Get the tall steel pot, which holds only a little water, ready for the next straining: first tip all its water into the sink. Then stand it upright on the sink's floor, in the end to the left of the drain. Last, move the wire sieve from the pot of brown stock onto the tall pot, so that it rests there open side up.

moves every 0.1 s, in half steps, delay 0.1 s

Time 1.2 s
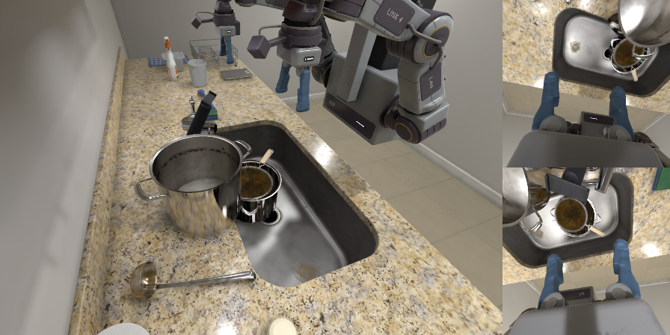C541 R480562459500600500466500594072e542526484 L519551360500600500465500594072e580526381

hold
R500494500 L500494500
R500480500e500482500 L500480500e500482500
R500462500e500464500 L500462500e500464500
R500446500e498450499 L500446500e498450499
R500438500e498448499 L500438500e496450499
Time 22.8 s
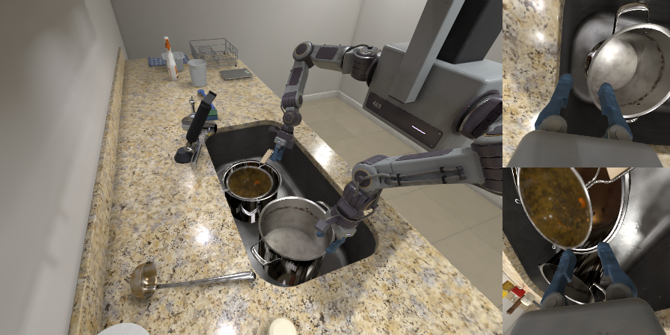C541 R528665454466588468562547563031e559574515 L553645340475597491472501596037e594549315

R464576509488526506500 L517460485503488499500
R471564492 L515472489503492499500
R484538489 L509484494
R491518492
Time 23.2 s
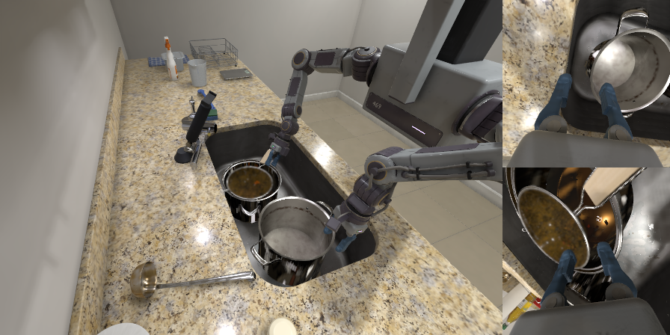C541 R523676455460586468568552552031e555581510 L556640338476597492466500594040e599546312

L500498500
hold
hold
hold
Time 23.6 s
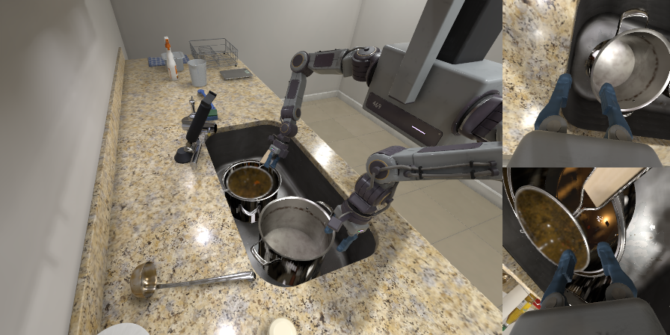C541 R522677455460586468567552553031e555581509 L556639338476597492466500594040e599546312

hold
hold
R495510497
R490520493500500500497
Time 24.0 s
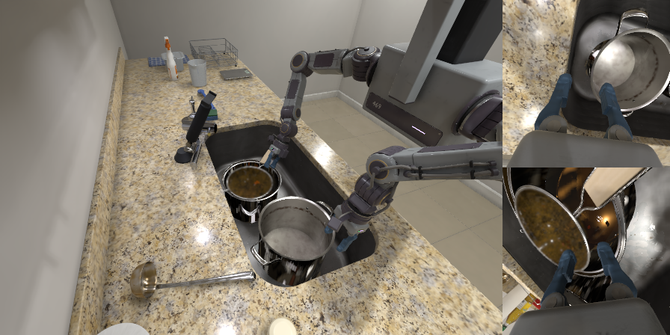C541 R522677454460586468567552553031e555581509 L556639338476597492466500594040e599546312

R485534487
R480542484
R478548482
R478548482
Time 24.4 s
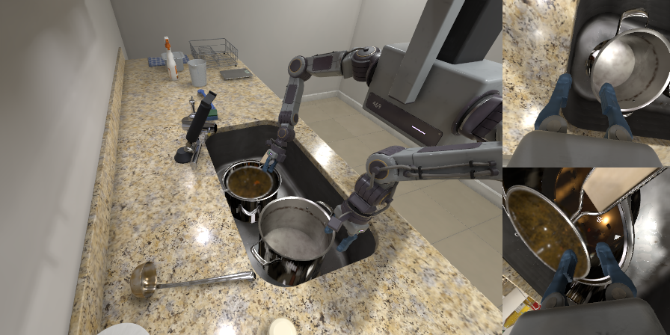C541 R519684452460586468567552553028e551586503 L556639338476597492466500594040e599546312

R481540485503500499500
R486530488503500499472
R492518494
R495510497
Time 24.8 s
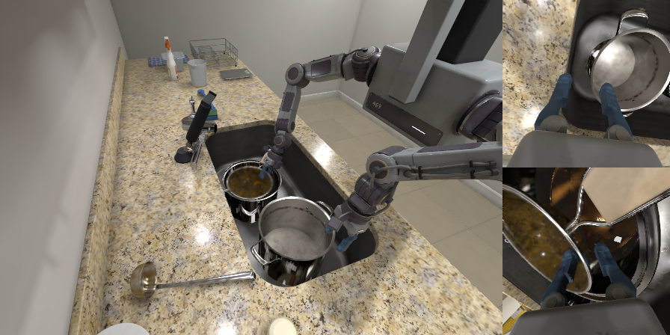C541 R516690450460586468568551553016e549590498 L556639338476597492466500594040e599546312

R498506499
hold
hold
hold
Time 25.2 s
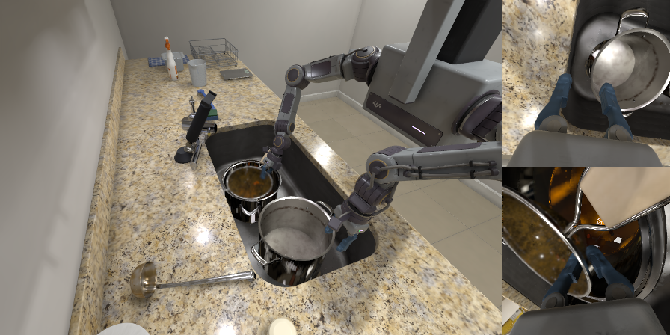C541 R516690450460586469568551553001e549591497 L556639338476597492466500594040e599546312

R500500500498500503500
R498500499495500507500
R498498499490500510500
R497498498488500514500
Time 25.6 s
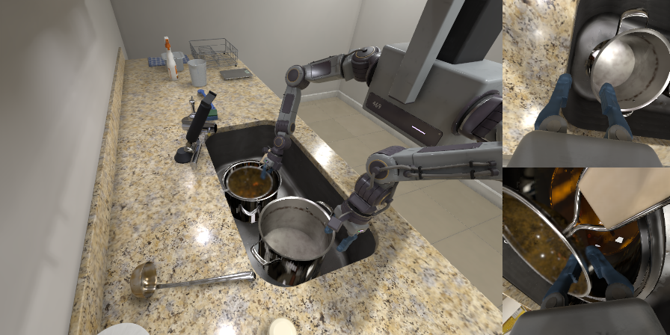C541 R516690450458585467566553552001e549591498 L556639338476597492466500594040e599546312

R497494498489500512500
R498490499
R498480499497500505500
R500472500498500503500
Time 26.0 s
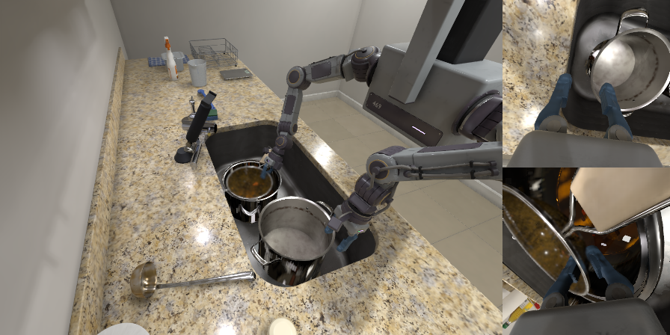C541 R516689449453580463563560549001e551592499 L556639338476597492466500594040e599546312

R503464499498500503500
R502458501
R504456501
R503458502499500502500
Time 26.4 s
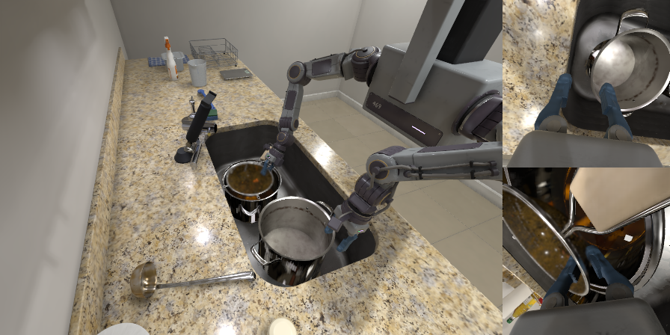C541 R516683449452579462562561549001e551589502 L556639338476597492466500594040e599546312

R502466501
R502476501
hold
hold
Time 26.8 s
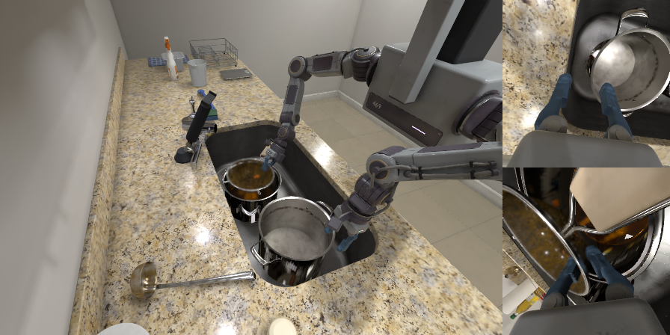C541 R517678450452579462562561549001e552585505 L556639338476597492466500594040e599546312

hold
hold
hold
hold
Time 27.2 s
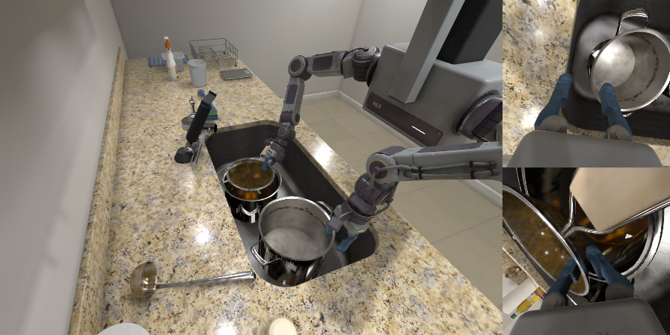C541 R517677450452579462562561549001e552584506 L556639338476597492466500594040e599546312

hold
hold
R499494497
R501488496
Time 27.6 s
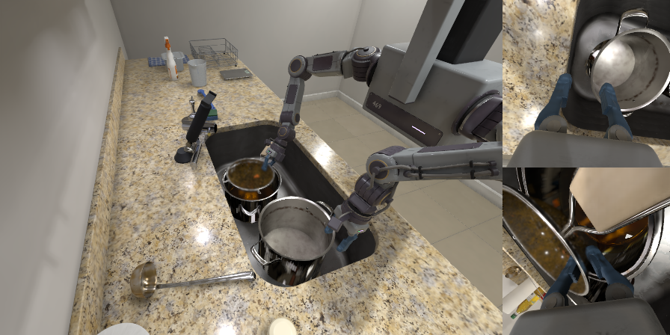C541 R517677450452579462562561549001e552584506 L556639338476597492466500594040e599546312

R503478492
R506468487
R513456477
R516446470
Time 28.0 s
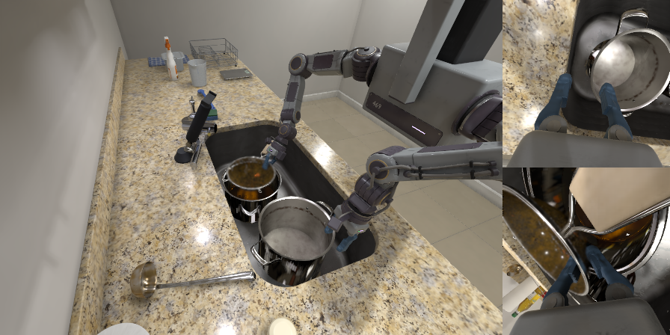C541 R517674448452579462562561549001e553583507 L556639338476597492466500594040e599546312

R523444460
R526444452e501488506
R533450442499498502500
R535456435
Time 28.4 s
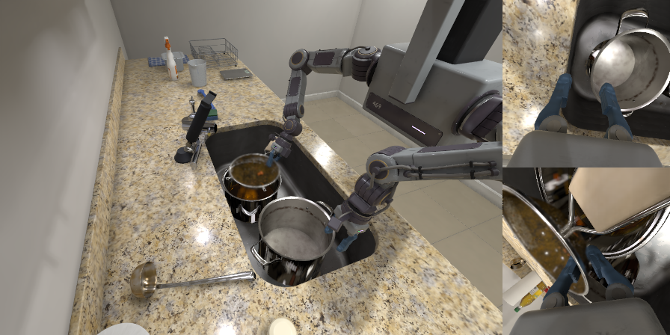C541 R522663440452579462562561549001e553579508 L556639338476597492466500594040e599546312

R541468426
R543478420
R546488415
R549494412
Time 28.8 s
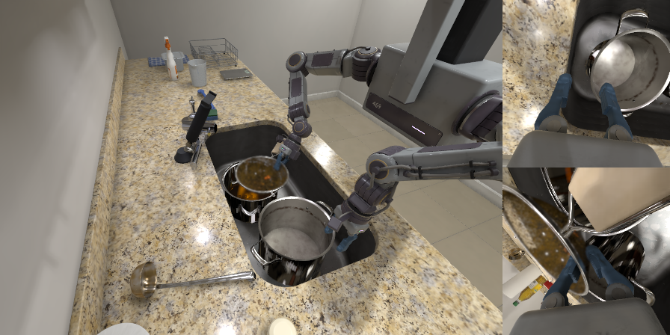C541 R529659427451579462562562549001e547581501 L556639338476597492466500594040e599546312

R551498411500498500500
R551498411e473540416
R551498411
R549498412
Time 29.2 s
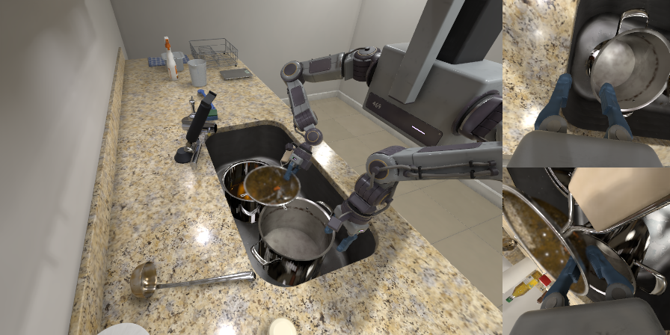C541 R538659412452579462561561549001e542588486 L556639338476597492466500594040e599546312

R549500412497498501500
R549504415
R548510416
R546518422500498500500
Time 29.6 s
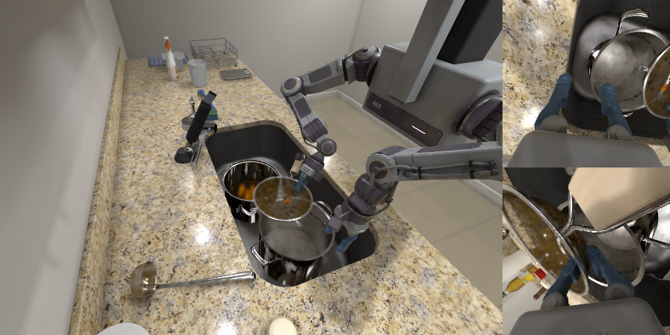C541 R545659399452579461561562549001e542595475 L556639338476597492466500594040e599546312

R540528431
R535538442
R525540457
R518538471
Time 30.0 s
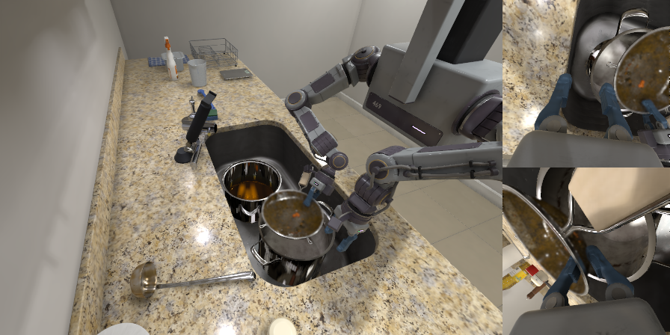C541 R552666386452579461561562550001e546603459 L556639338476597492466500594040e599546312

R509530484
R506520492
R502510497
hold
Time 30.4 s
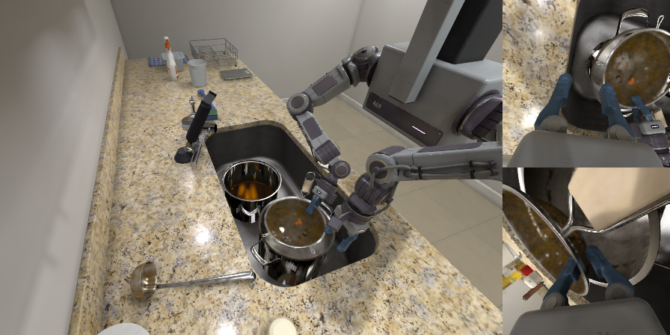C541 R554670384452579461561562550001e546603455 L556639338476597492466500594040e599546312

hold
hold
R500506500
R500514500
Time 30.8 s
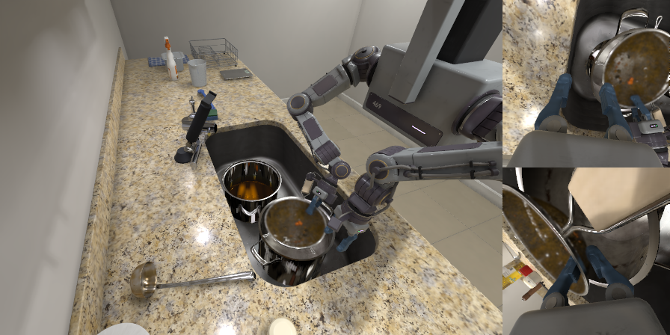C541 R554670384453579461561562550001e546603455 L556639338476597492466500594040e599546312

R502526501
R502536501
R502542504501500498500
R503542502503500495500
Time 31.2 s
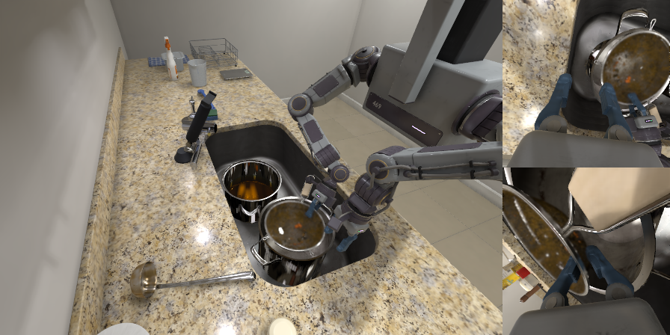C541 R554676384453579461561561550001e547602452 L556639338476597492466500594040e599546312

R503534502508500491500
R503522502511500488500
R502512501510500490500
R501508503507500493500
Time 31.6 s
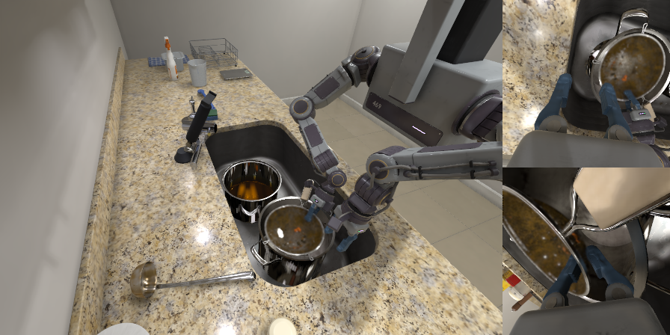C541 R554681384457583465564556553001e548604451 L556639338476597492466500594040e599546312

R501506503503500495500
hold
hold
hold
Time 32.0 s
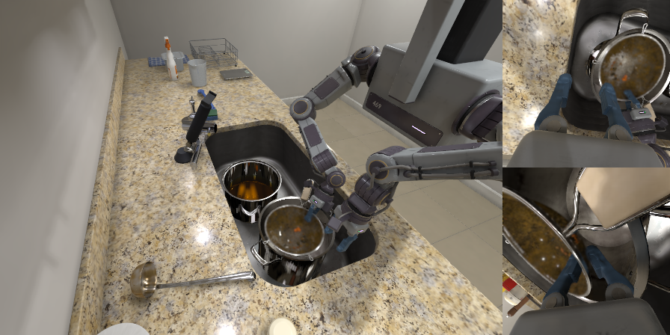C541 R554681385459585466566553554001e549606452 L556639338476597492466500594040e599546312

R502504501501500498520
R502502501
hold
hold
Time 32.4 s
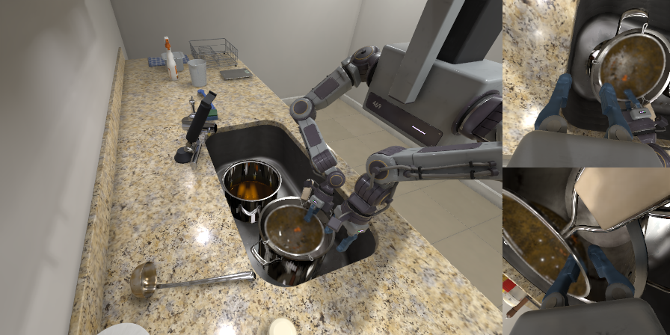C541 R554681385459585467566552554010e549606452 L556639338476597492466500594040e599546312

hold
R502498501
R504492505
R509482508
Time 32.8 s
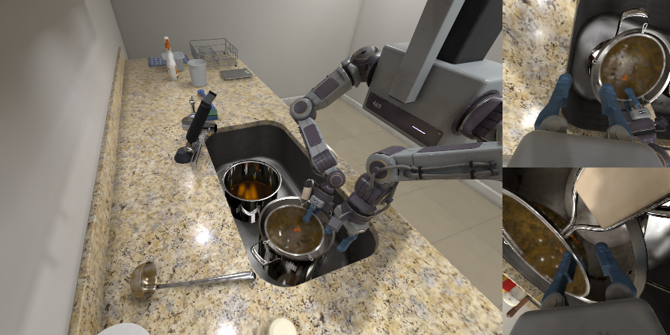C541 R555681385459585467566552554026e549606452 L556639338476597492466500594040e599546312

R517466514
R522450520499500502500
R519434525498500503500
R510422531497500505503
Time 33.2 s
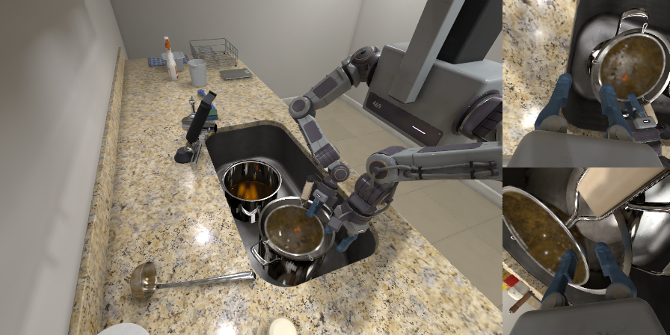C541 R558673388459585466566553554026e549607457 L556639338476597492466500594040e599546312

R490416542494500508500
R473418554492500512509
R457428570491500513500
R451438575491500513505
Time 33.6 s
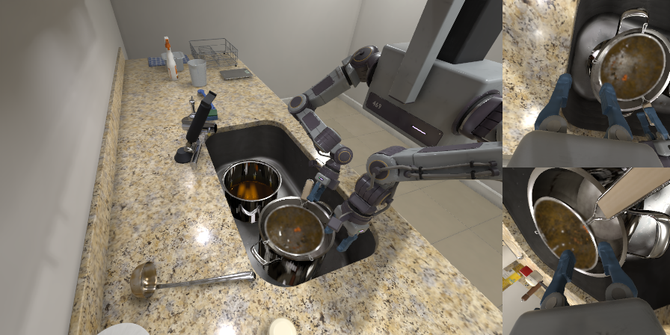C541 R556661395456582463563557552035e550608465 L556639338476597492466500594040e599546312

R454452570492502512500
R464464555494502508500
R479478534
R490490518
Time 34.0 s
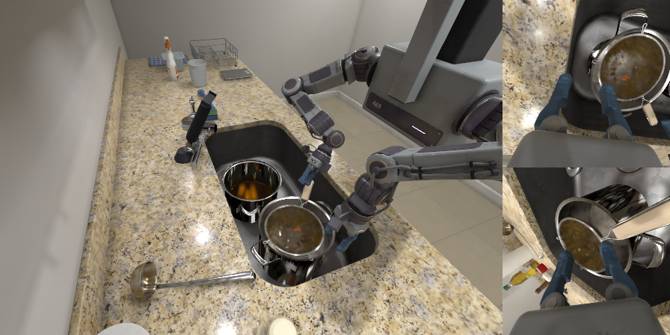C541 R549653406451577460560564549038e543597478 L556639338476597492466500594040e599546312

hold
hold
hold
hold
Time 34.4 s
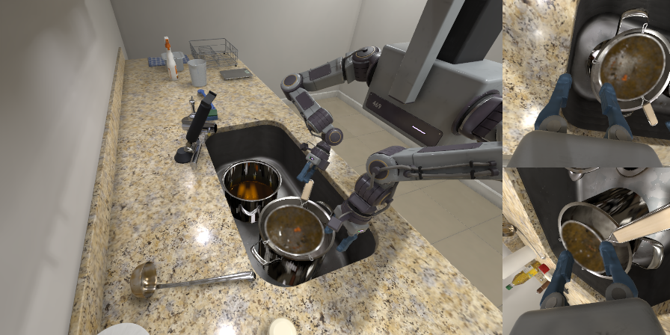C541 R548652407451577460560564549038e543594480 L556639338476597492466500594040e599546312

hold
hold
hold
hold
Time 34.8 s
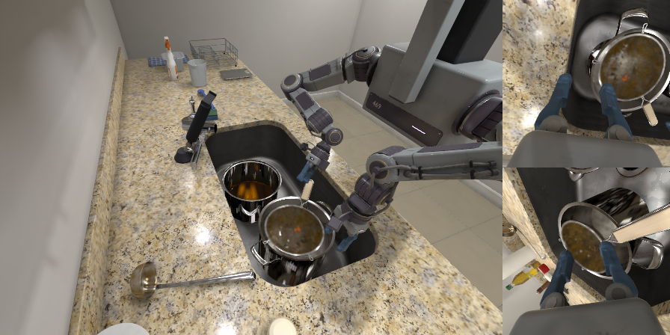C541 R548652407451577460560564549038e543594480 L556639338476597492466500594040e599546312

hold
hold
hold
hold
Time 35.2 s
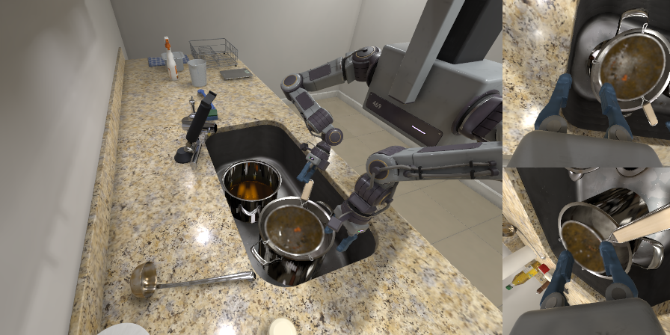C541 R548652407451577460560564549038e543594480 L556639338476597492466500594040e599546312

hold
hold
hold
hold
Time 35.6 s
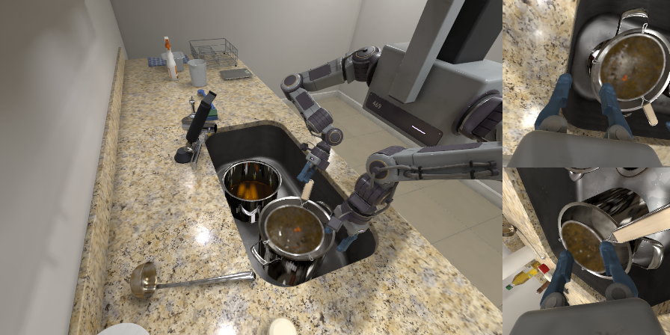C541 R548652407451577460560564549038e543594480 L556639338476597492466500594040e599546312

done
